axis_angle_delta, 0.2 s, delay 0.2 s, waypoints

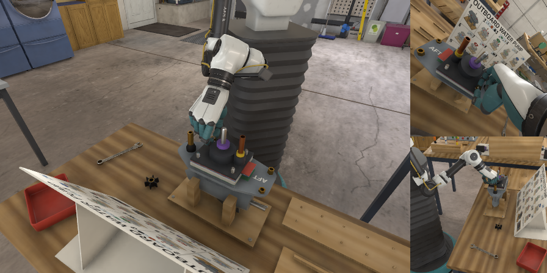R 443 -343 193, 0 0 -100, 74 -67 0, 2, tips 19 34 106, 19 59 107, 6 43 67, -10 40 60, -21 41 54. Base. Camera 890 -466 562, -77 18 -61, 22 98 1

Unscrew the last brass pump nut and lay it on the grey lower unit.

position: 0.0 0.1 0.0; rotation: 0.00 0.00 -1.00 23.5; gripper: 0.7; thumb: 0.0 -0.3 0.1; index: -0.1 0.2 0.0; middle: 0.0 0.0 0.0; ring: 0.0 0.0 0.0; little: 0.1 0.0 -0.1
base: 0.0 0.0 0.0
